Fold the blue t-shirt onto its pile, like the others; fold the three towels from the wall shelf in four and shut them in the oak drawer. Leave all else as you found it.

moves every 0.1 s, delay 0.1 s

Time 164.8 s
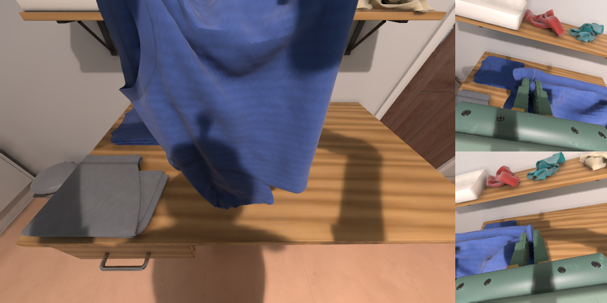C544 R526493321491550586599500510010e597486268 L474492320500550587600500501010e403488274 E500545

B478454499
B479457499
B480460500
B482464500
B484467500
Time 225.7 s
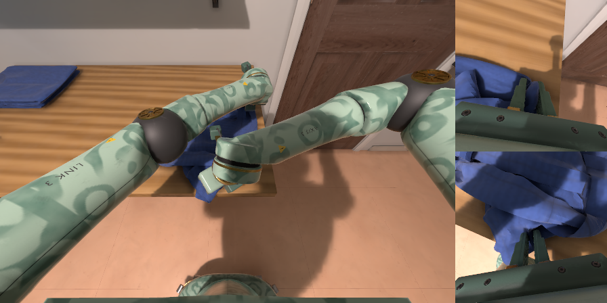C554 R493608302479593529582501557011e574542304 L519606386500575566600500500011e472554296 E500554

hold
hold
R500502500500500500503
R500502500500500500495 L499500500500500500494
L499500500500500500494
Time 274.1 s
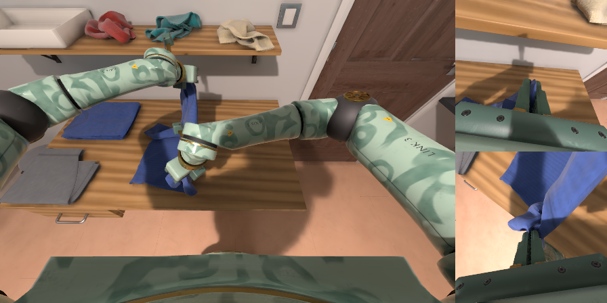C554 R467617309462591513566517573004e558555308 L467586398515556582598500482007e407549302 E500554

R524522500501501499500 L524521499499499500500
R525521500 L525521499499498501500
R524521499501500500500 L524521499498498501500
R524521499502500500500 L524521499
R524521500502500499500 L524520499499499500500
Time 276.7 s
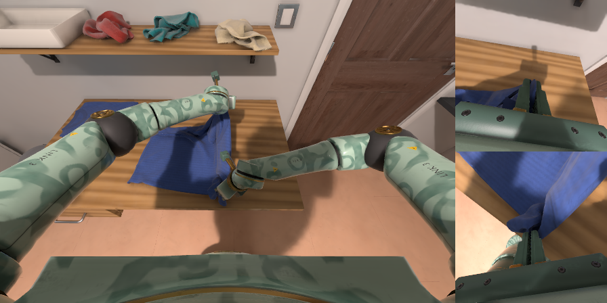C554 R494645310464591519567512573004e582569300 L495614399508562578599500489007e441563306 E500554

R488499502 L488499501 B498488500
R487499502 L487499502499500500500 B498487500
R486500502 L485499503 B498486499
R484500502 L484499502 B497485499
R484499502 L484499502 B497485500
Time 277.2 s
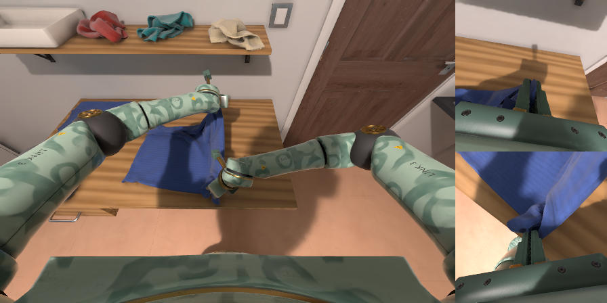C554 R488645311464591519567512573004e576570302 L488614400508562578599500489007e435563306 E500554

R484499501 L484499502 B497484500
R484499502 L483500503 B497484500
R483499503 L483500503 B497484500
R484499502 L484499502 B498484500
R484500501 L483499502 B498484500
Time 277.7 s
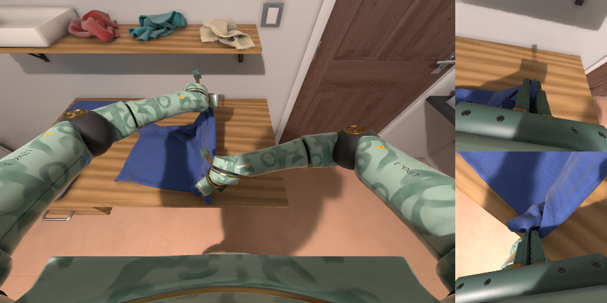C554 R478645313464591519567512573004e567571302 L479614402508562578599500489007e429563306 E500554

R484500502 L484499502 B497485500
R485499502 L485499502 B497486499
R486499502 L486499502 B497486499
R487499502 L487499502 B498487500
R489499502 L488499502 B498488500
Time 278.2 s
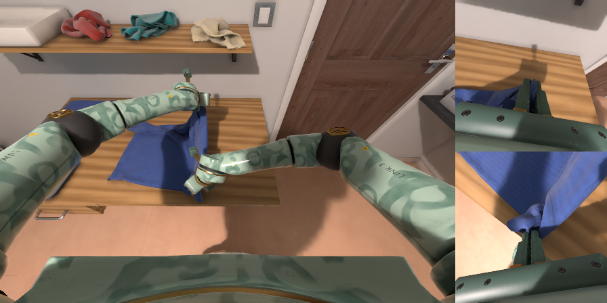C554 R470645314464591519567512573004e559572302 L471614403508562578599500489007e423562305 E500554

R489499501 L489499501 B498490500
R490499500 L490500501 B498491500
R492499500 L492499500 B499493500
R494500501 L494499501 B499494500
R496500501 L496500501 B499496500
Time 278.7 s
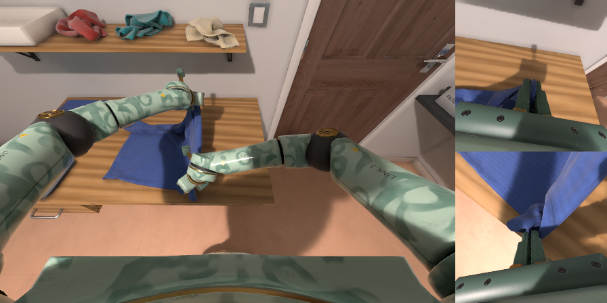C554 R465645315464591519567512573004e553572302 L465614404508562578599500489007e420562304 E500554

B500497500
R499499499 L499499499
hold
hold
R500500499
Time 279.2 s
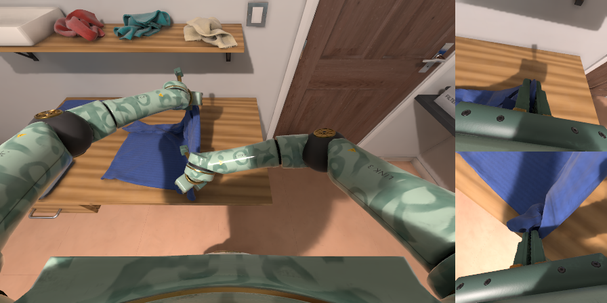C554 R463645315464591519567512573004e552572302 L464614404508562578599500489007e419561304 E500554

hold
hold
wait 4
R500499500
Re501501502 Le497502501
Re501503504 L500498499e496504502
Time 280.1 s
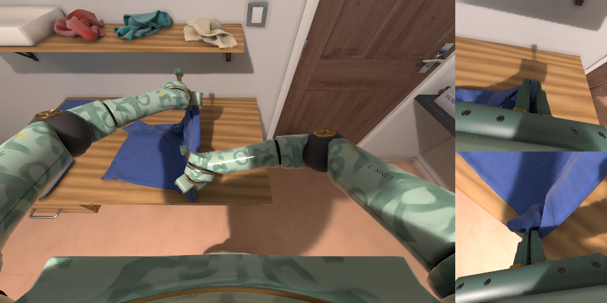C554 R463645315464591519567512573004e552572302 L464614404508562578599500489007e419561304 E500554

R500499499e502504505 Le495505502
R500498500e502504505 Le495505502
Re502505506 Le494506503
Re502506507 Le494507503
Re502506508 Le493509503
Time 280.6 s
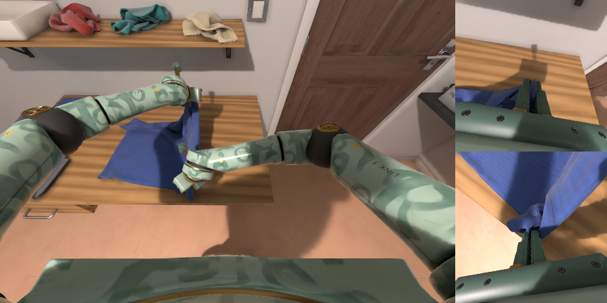C554 R463639314464591519567512573004e553569303 L464608402508562578599500489007e417558303 E500554

Re502507509 L500498500e493509504
R500498499e502508509 Le492510504
Re502509509 Le492511504
Re501508510 Le493511505
Re501509510 Le493511505
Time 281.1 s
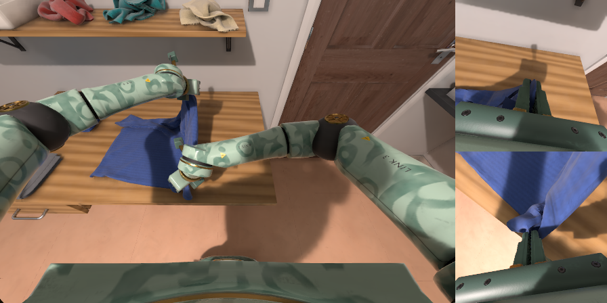C554 R463629310464591519567512573004e554563304 L464598399508562578599500489007e412554302 E500554

Re500509510 Le493511505
Re500509510 Le494512505
Re500509510 Le494512505
Re500509510 Le494511506
Re499509510 L500499500e494512506
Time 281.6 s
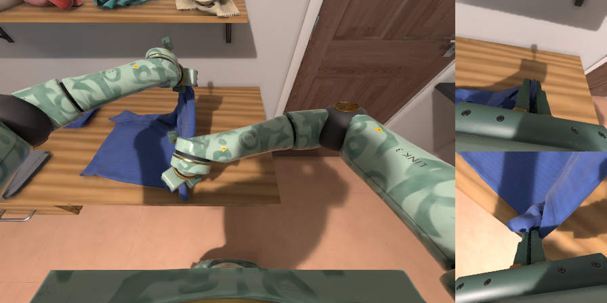C554 R463618306464591519567512573004e555557305 L464587395508562578599500489007e409549300 E500554

R500500499e499509510 Le495512506
Re499509510 Le495512506
Re498509510 Le495512506
Re498510510 Le496512507
Re498510510 Le496512507
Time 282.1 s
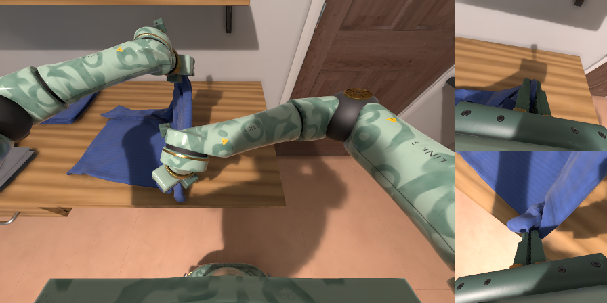C554 R463606301464591519567512573004e554550305 L464575390508562578599500489007e405544299 E500554

Re498509510 Le496513507
Re497509510 L500500500e496513507
R499500498e497510509 Le497512507
Re497508508 Le498510506
R500500499e498506506 Le498507505
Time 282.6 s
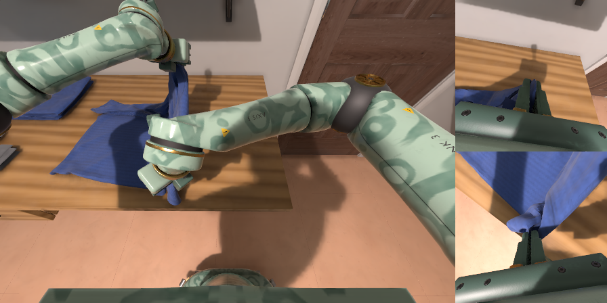C554 R463595295464591519567512573004e553544304 L464564384508562578599500489007e403539296 E500554

Re499505505 Le499506504
Re499505504 Le499506503
Re499504503 L500501500e499505503
L500501500e499503502
Le500502502
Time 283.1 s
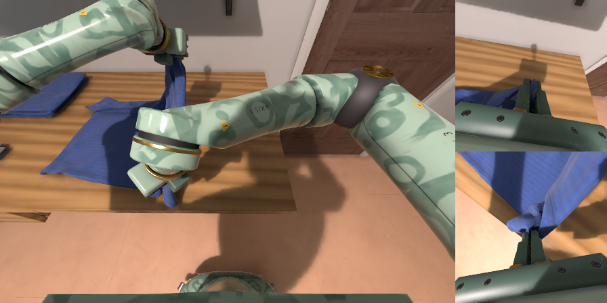C554 R463589292464591519567511573004e552541304 L464558381508562578599500489007e402537296 E500554

hold
hold
hold
hold
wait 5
R510507500500501500500 L511510499499499500500
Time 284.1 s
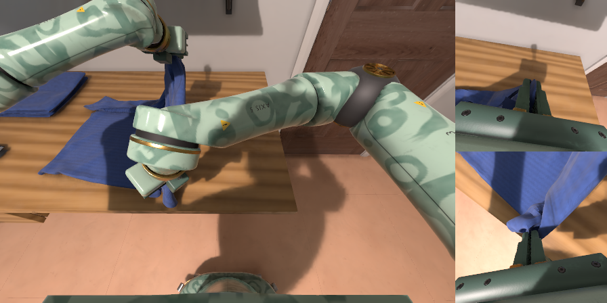C554 R463588292464591519567511573004e552541304 L464557381508562578599500489007e402537296 E500554

R519514500500503499500 L522520499
R524516501500504499500 L527525500499498501500
R523515501501504499500 L525524500499498501500
R522516500501504498500 L525524499498498500500
R522516500500504498500 L525523499
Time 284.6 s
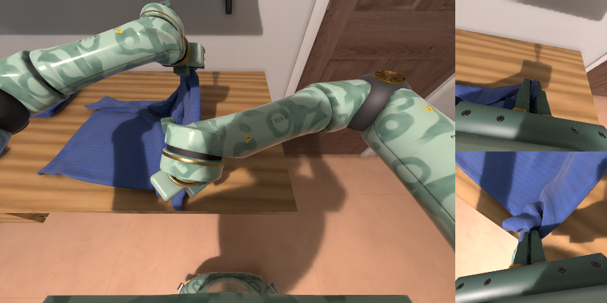C554 R472595292466591522571510569004e559544305 L474567381506564577600501492007e410541299 E500554

R523515500500503499500 L525524499499498500500
R522515500501503499500 L525523499499498500500
R516510500501503498500 L525521499499500500500
R510505500500503497500 L524520499499501500500
R507502500500503498500 L523519499499501500500
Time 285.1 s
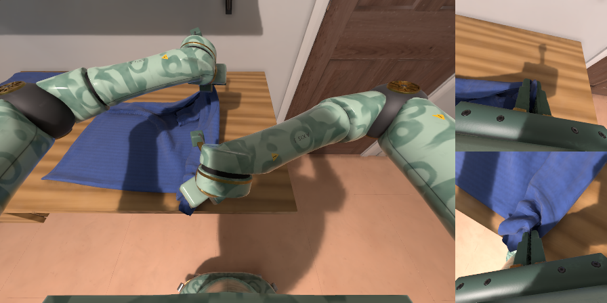C554 R483603292470592524576508565004e568547304 L488580381504566575600500494007e423547303 E500554

R507502500500503498500 L524519499499501500500
R508502500500503498500 L524518499499501500500
R508502500501502498500 L524518499499501500500
R507502500501502498500 L524518499499501500500
R507502500500503498500 L524519499499501500500
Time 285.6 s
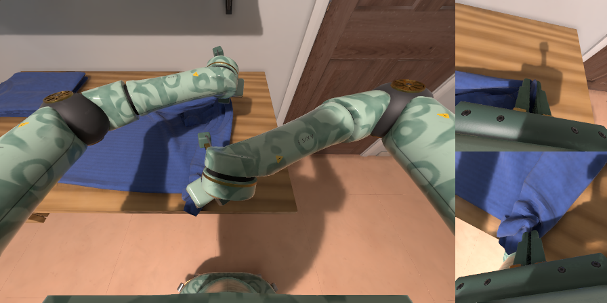C554 R488604293474593526579505561004e569546304 L501591381505568573600500493007e436552304 E500554

R507502499500503498500 L524519499499501500500
R507502499501503498500 L524518499499502500500
R507502500501502498500 L524518499
R507502500500502498500 L522517499
R505501500 L514510499
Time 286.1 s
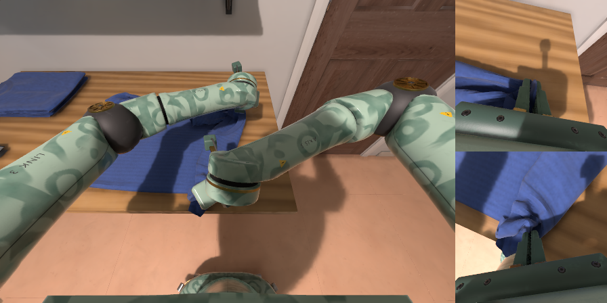C554 R491605293479594528582501557003e570546304 L514602381507570572600501490007e450556302 E500554

R502500499500501499500
hold
R499499500
hold
hold
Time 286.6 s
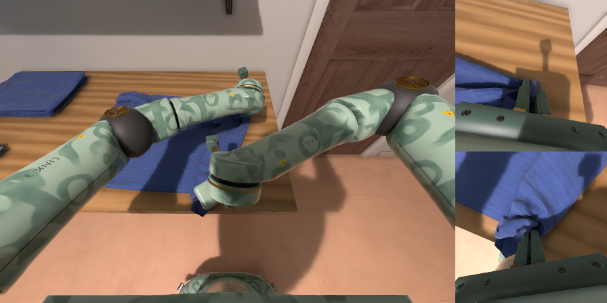C554 R493606293481594528583500556003e570545304 L517605381507569572600500490007e454557301 E500554

hold
R499500499 L499500500
hold
hold
L500499499
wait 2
R501502500500500500535 L501502500499500500531
R502505500 L502505500
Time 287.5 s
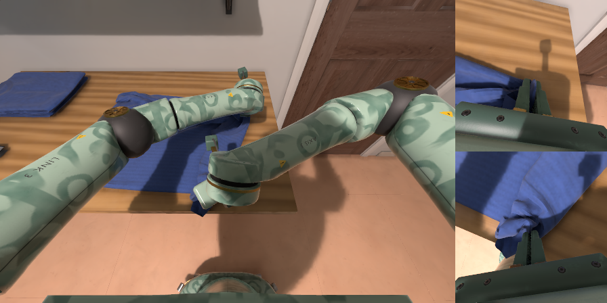C554 R492606293481594528583500556003e570545304 L517605381507569572600500490007e454557301 E500554

R502504500
R501498499 L500497499
R503482499 L501481496
R507465499 L503465492
R509458499 L505458490e493479505
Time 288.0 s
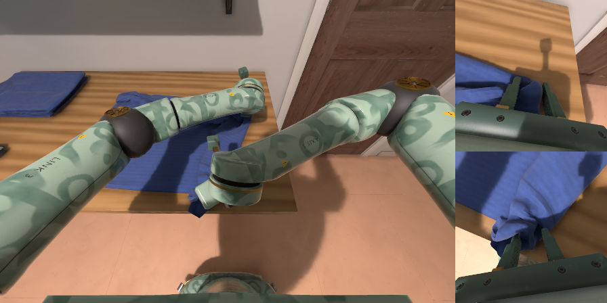C554 R494604293481594528583500556038e571544304 L518603380507570571600500490038e454557301 E500554

R510460500500500500500 L501459491
R514472505500501501500 L485466491
R520485510500502501500 L468474491499499500500
R523491512500502501500 L460478491
R523491512500502501500 L459478490499499500500
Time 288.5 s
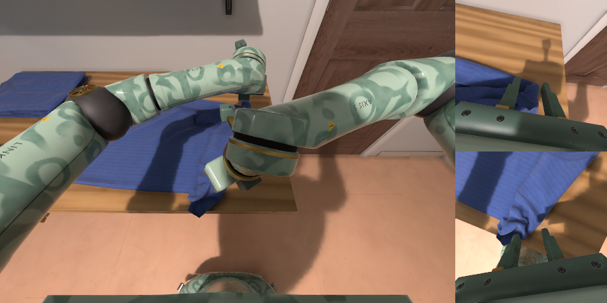C554 R501587295480594529584501555038e581534302 L512584375507570571600500490038e444548304 E500554

R524491512500502500500 L458478490498499500500
R524491512500502500500 L458478490498498500500
R523492512500503501500 L458478490498498501500
R523492512 L458478490
R523491512500502501500 L458478491498499500500
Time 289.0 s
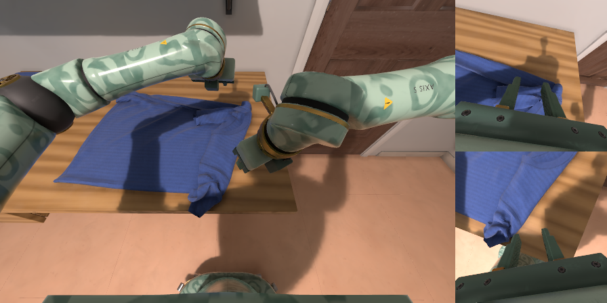C554 R514583302479593529586503551038e597533296 L490572370505572570600500493038e422543303 E500554

R523491512500503501500 L458479490498498500500
R524491512 L458479490
R523491512501502500500 L458478490498499500500
R523491512501503501500 L458478490498498500500
R524491512500503501500 L458478491
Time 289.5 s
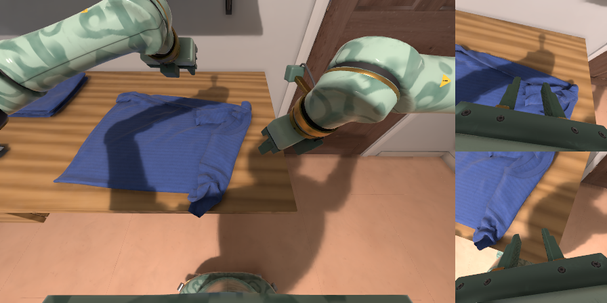C554 R526578309479593530588504548038e610532287 L467560365504573568600500494038e402537296 E500554

R524491512500502501500 L459478491498499501500
R523491512500502501500 L458478490498499500500
R523492512500502500500 L458477490499498500500
R523491512500502500500 L458478490499498500500
R523491512500503501500 L459478490498499500500
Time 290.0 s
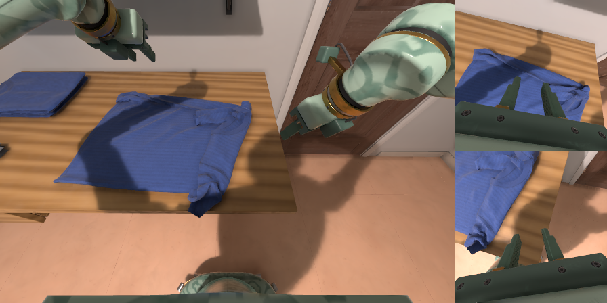C554 R539574316478593531589506544038e620532278 L445548359502575567600500497038e387532285 E500554

R523491511 L460478490498499501500
R524491512500502501500 L459477490499498501500
R522492511500502501500 L462479491499498500500
R513495507 L476487494
R505498502500501500500
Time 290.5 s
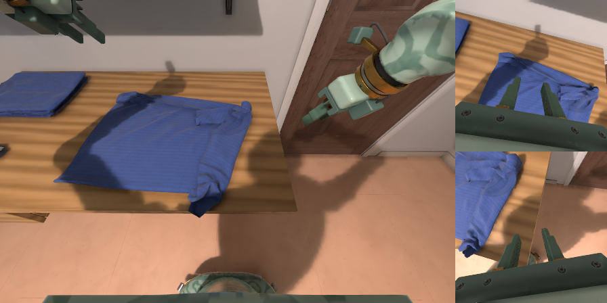C554 R552569323478592532591508541038e626531270 L423537354500576565600500499038e377529274 E500554

hold
hold
R489504511502501500500 L514512493497501500500e502497502
R480510524503502500500 L528526487495502501500
R477513529503503500500 L533531486494503501500
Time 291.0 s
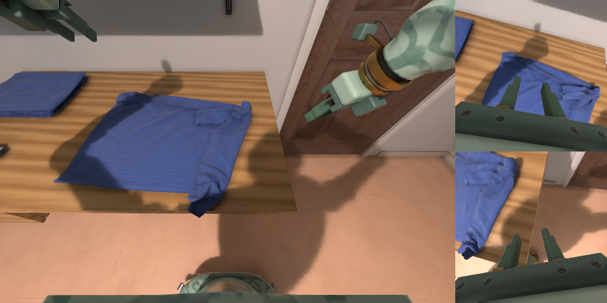C554 R551570325478592533592508539038e625532271 L423538353500578563600500499038e377528273 E500554

R477512529504503500500 L534531485494503500500
R477512528504503500500 L534530483494503500500
R477512528504502500500e476502523 L533530484494503500500
R477512528504502500500 L533530485494503501500
R477511528504503500500 L533531484494503501500
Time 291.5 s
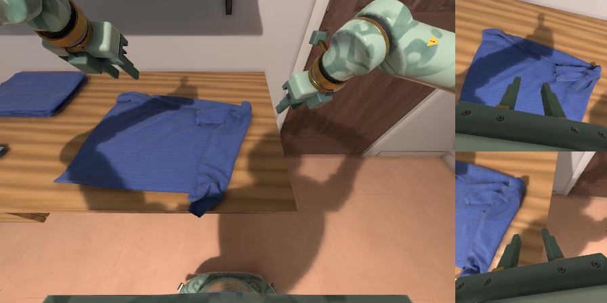C554 R539577341480590539593505535038e613534285 L441555345502584554600501494038e381531279 E500554

R477512529504503500500 L533530484494503500500
R476512529504503500500 L533529485494503500500
R477512528504502500500 L533530484494504500500
R477512528504502500500 L533530484494504500500
R477511528504503500500 L533530484494503501500
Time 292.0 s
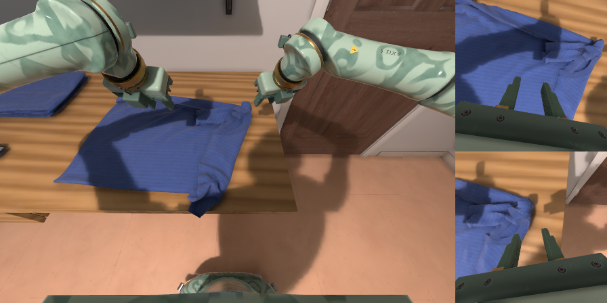C554 R527584357482587545595503531038e599538295 L459572337504589545599501488038e390535288 E500554

R477512528504503500500 L533530485494503501500
R477512528504503500500 L533530485494503500500
R476512528504503500500 L534530484494503500500
R476511528504502500500 L533529484494503500500
R479510526504502500500 L531527485495503500500
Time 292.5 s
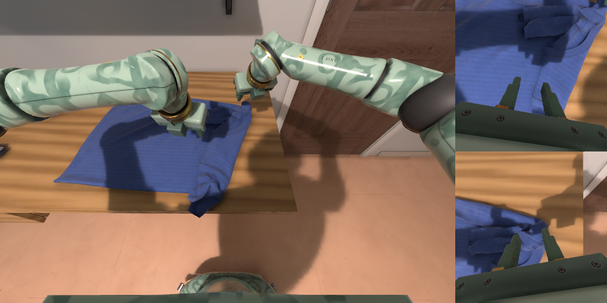C554 R514591372485585551596501526038e581542302 L478589329505594534598501482038e404541297 E500554

R487506516 L519517490497502500500
hold
hold
hold
R500504492501495500500 L502509500
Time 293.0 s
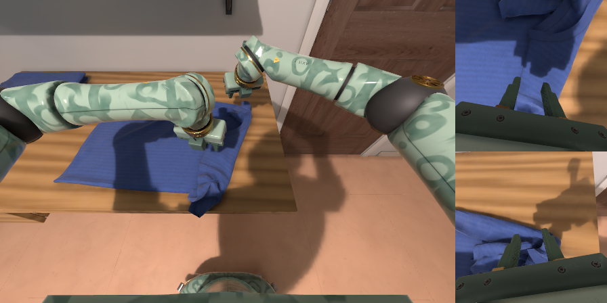C554 R508593380486583554597500525038e572545304 L486597325506596529598500479038e412546300 E500554

R501507484501489500500 L505519499
R502508481500487500500 L507522499
R501507482499488500500 L506520500
R500504489500492500500 L504512499
hold
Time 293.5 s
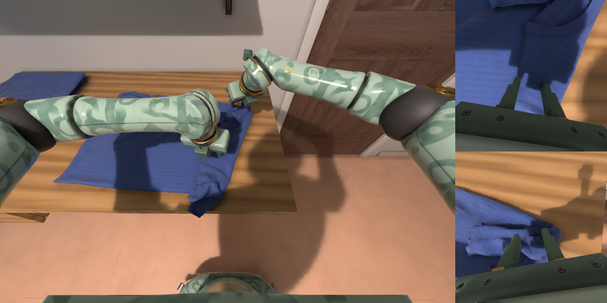C554 R509597372477583552591500541038e580547302 L489606325506596529598500479038e414552299 E500554

hold
hold
R500505499 L499502500
R500510499 L500505500
R500512500 L500506500
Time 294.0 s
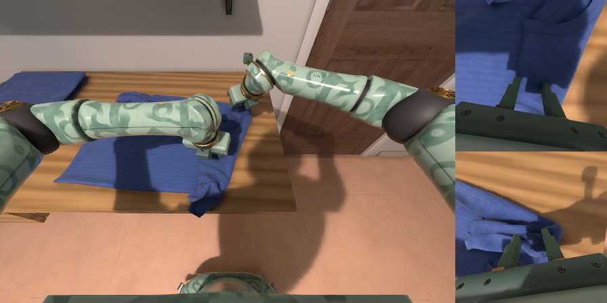C554 R509599371476582551590500543038e581548301 L489607325506596529598500479038e414553299 E500554

R500512500 L500505499
R500512499 L500504499
R500511499 L500504499
R500506500 L500503499
hold
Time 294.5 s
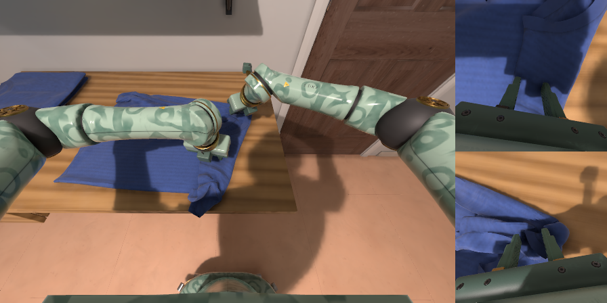C554 R509605372476582551590500543038e580552301 L489610325506596529598500479038e414555299 E500554

R500500499
R500500499
hold
R500500500500500500490 L500503499500500500492
R500500500500500500490 L500502499
R500500500500500500496 L501501499500500500493
hold
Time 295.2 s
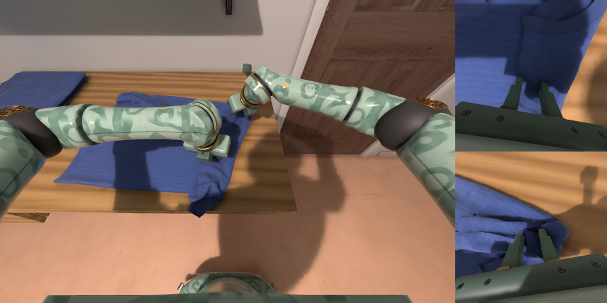C554 R509606372476582551590500543029e580553301 L489610325506595529598500479030e414555299 E500554

R500500499500500500493 L501501499499500500493
L502501499
R500499500500500500494 L502502499500500501493
L502502499
R500499500500500500496 L502502499500500500495
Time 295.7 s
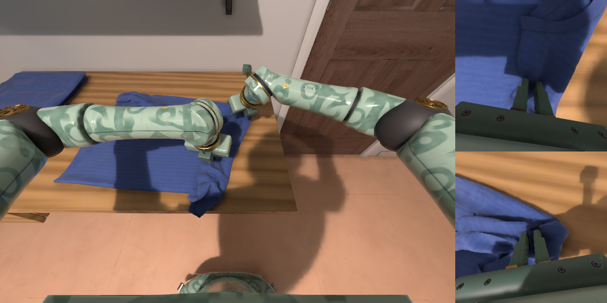C554 R509606371476582551590500543012e580553301 L490609325506596529598500479012e415554299 E500554

hold
R500500500500500500495 L501502498
L502502498
hold
hold
